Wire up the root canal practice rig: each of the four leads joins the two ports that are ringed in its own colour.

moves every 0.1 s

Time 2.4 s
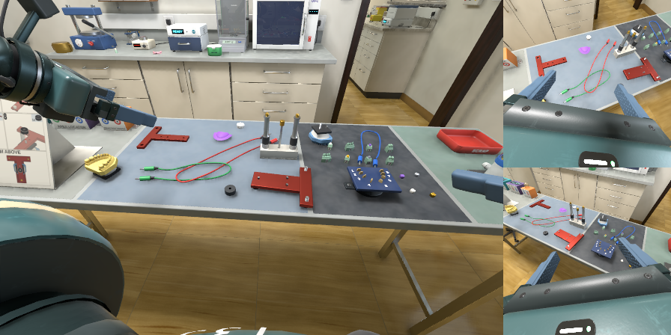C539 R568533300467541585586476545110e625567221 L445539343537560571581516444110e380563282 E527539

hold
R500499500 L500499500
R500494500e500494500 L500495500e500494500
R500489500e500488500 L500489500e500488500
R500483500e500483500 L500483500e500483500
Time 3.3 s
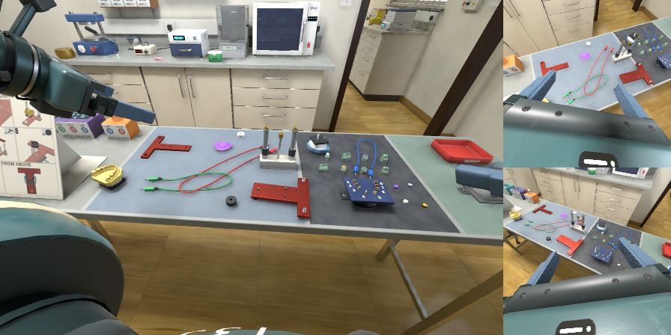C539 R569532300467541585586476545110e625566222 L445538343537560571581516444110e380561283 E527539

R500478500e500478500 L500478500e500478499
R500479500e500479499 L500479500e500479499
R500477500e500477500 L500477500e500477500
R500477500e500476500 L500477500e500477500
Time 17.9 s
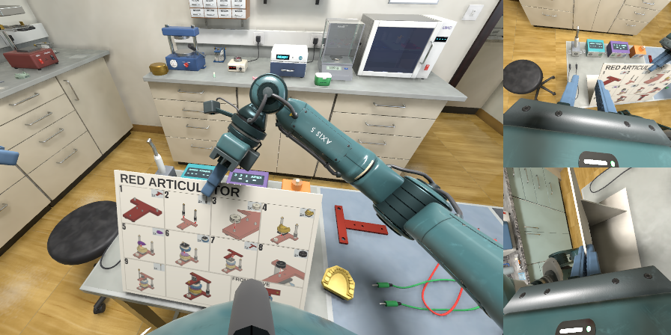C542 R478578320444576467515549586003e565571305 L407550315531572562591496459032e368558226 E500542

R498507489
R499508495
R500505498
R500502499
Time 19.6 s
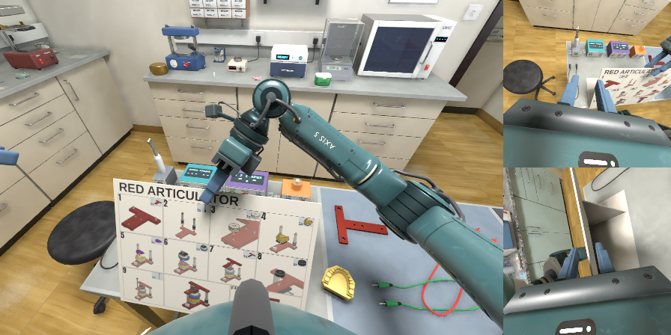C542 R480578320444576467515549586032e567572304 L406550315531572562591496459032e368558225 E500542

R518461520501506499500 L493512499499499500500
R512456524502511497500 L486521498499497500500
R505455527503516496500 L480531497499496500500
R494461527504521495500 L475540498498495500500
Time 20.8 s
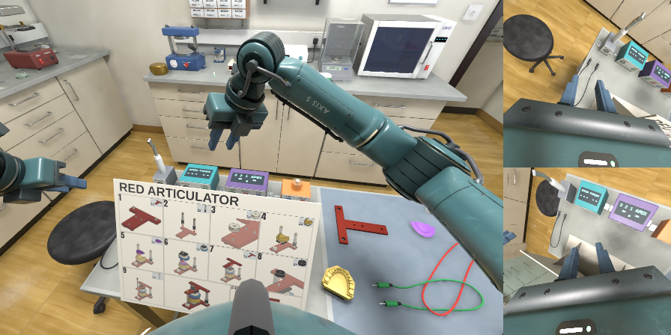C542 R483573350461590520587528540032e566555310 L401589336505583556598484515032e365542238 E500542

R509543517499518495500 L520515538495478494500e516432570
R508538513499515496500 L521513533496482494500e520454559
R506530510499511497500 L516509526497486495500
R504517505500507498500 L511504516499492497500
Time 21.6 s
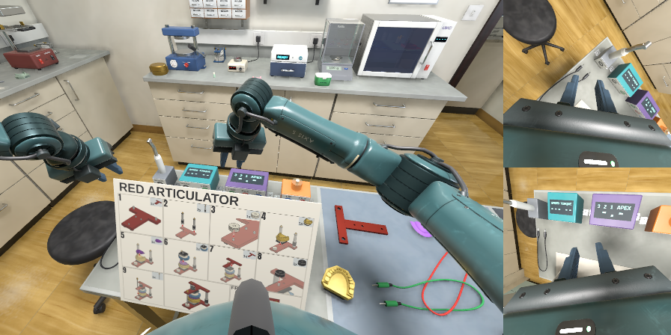C542 R487590357474593527596523516032e565561309 L410595351497587550588478543032e373520264 E500542

hold
hold
L497499500500499500500
L491497499501498501500
L482494498501496501500
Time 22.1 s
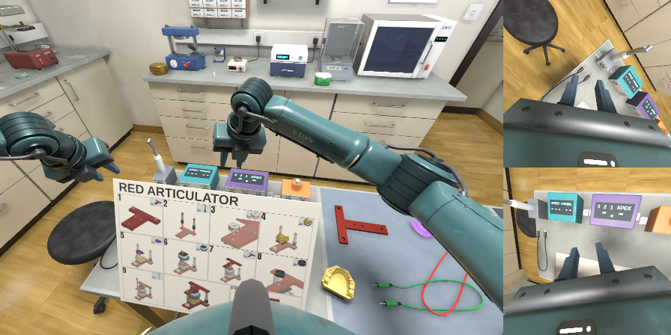C542 R487590357474593527596523516032e565561309 L407594351495586551587478545032e373521263 E500542

L474493496501493501500
L467492493501491502500e492505481
L462492490502490502500e491507476
L460492487502489501500e490512472
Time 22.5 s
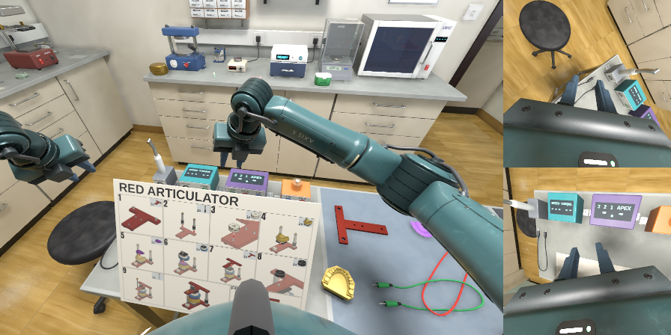C542 R487590357473593527596523516032e565561309 L393590347487585551580479555032e369523255 E500542

L460496484501488500500e490519471
L462499483500487499500e492523474
L466504481500487497500e494529474
L473509481500488496500
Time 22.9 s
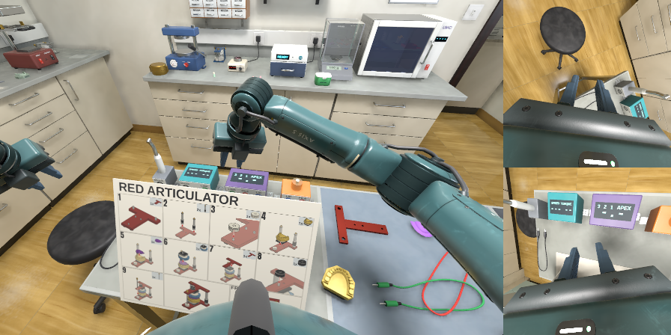C542 R487590357473593527596523516032e565561309 L377590340481585549568476569032e365533243 E500542

L483512484499492496500
L492514488498497498500e501537488
L500513494498501500500e504541495
L510513499498504500500e507543502
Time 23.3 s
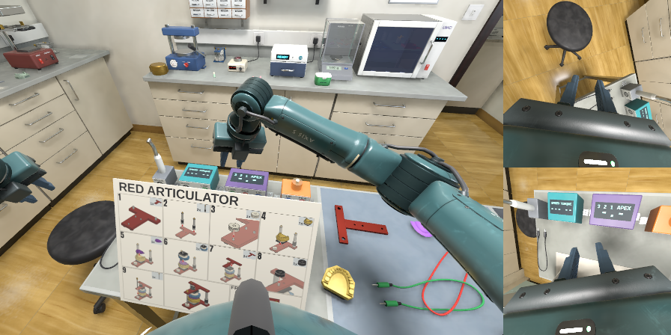C542 R487590357474593527596523516032e565561309 L375596336482587546565476572032e366550237 E500542

L518513504498506499500e510542509
L525511509498507499500e512540515
L530507514499509499500e514536520
L534503516499510500500e516533524
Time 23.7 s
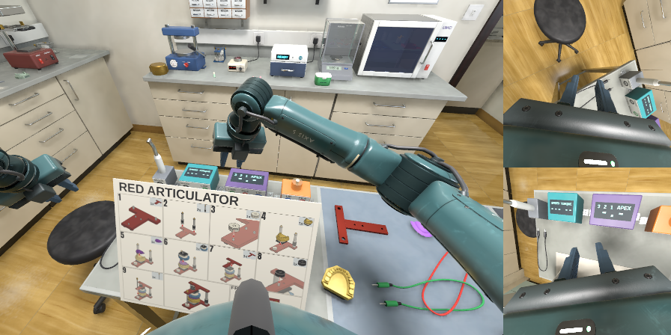C542 R487590357474593527596523516032e565561309 L385600340488588546573476564032e371567243 E500542

L536499517500510501500e517528526
L537495518501511501500e517523527
L534493517501511501500e516517526
L531492515501510501500e516513524
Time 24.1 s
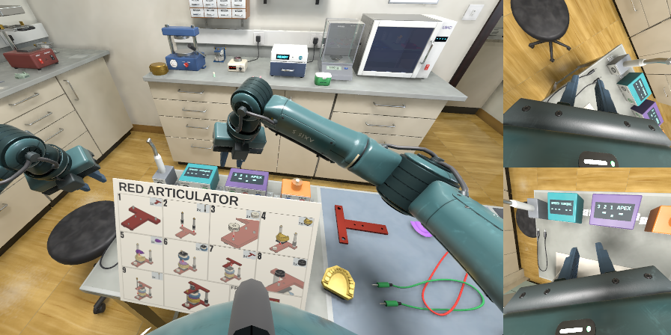C542 R487590357474593527596523516032e565561309 L399598346493588548581477554032e378577254 E500542

L528491513501508501500e514510521
L523492510501506501500e511507517
L517494507501505501500e508504513
L510495505e505502508
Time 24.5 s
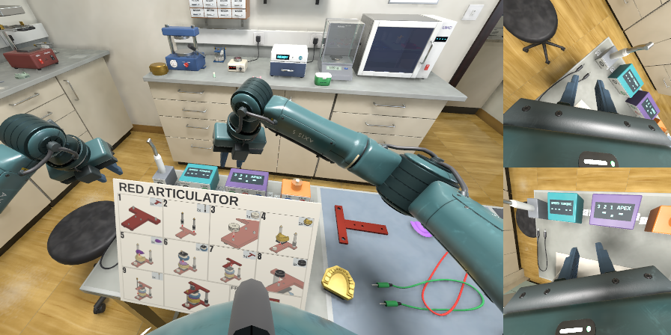C542 R487590357474593527596523516032e565561309 L409595351496587549587478544032e383580262 E500542

L504498502
L501500501500501500500
L500500500
hold
hold
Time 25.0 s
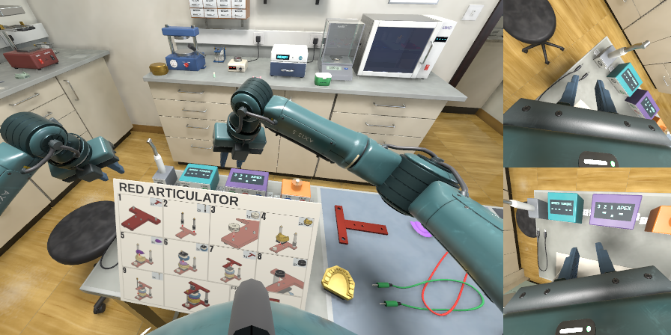C542 R487590357474593527596523516032e565561309 L410595351497587550587478543032e383580263 E500542

Re503492502
Re507479505
Re509470506
Re508469505
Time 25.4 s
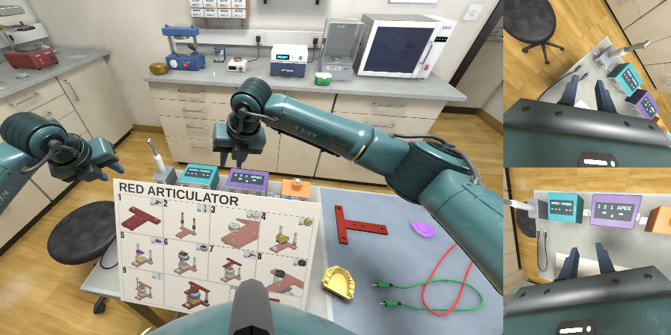C542 R487590357474593527596523516032e567554310 L410595351497587550587478543032e383580263 E500542

Re506468504
R501501500e504468503
Re501466501
R501500500e498466501
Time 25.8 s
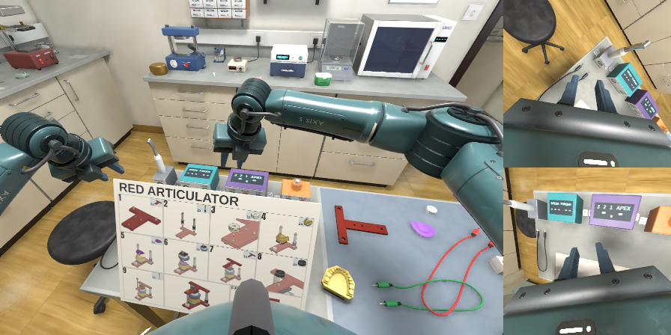C542 R487590357474593527596523516032e569543311 L410595351497587550587478543032e383580263 E500542

Re497460500
R501498502500500499500e496470499
Re498489499
hold
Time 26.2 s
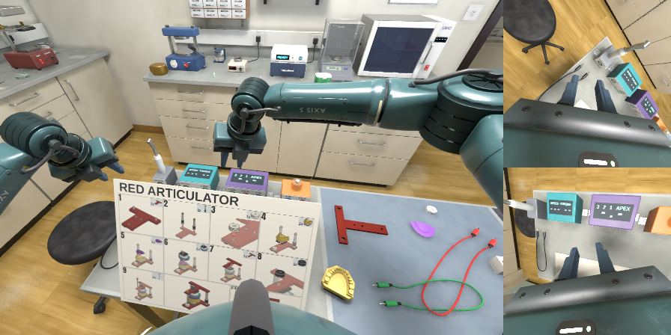C542 R487590357474593527596522516032e568531311 L410594351497587550587478543032e383580263 E500542

hold
hold
hold
B501503503
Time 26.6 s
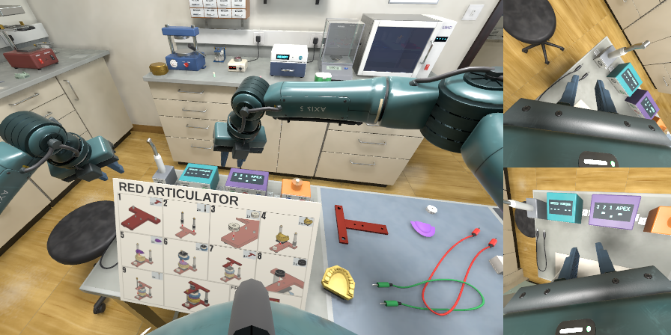C542 R487590357474593527596522516032e568530311 L410594351497587550587478543032e383580263 E500542

B504508507
B507515513
B510522518
B512527523
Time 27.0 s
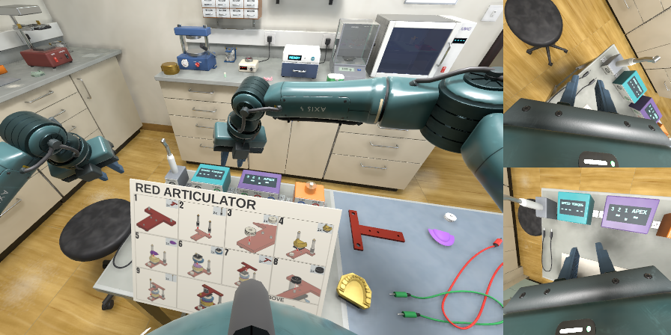C542 R486590357474593527596522516032e570530310 L409594351497587550587478543032e385580263 E500542

R499500500500500500500 B513532527
B514534529
B515536531
R500500500 B516536532
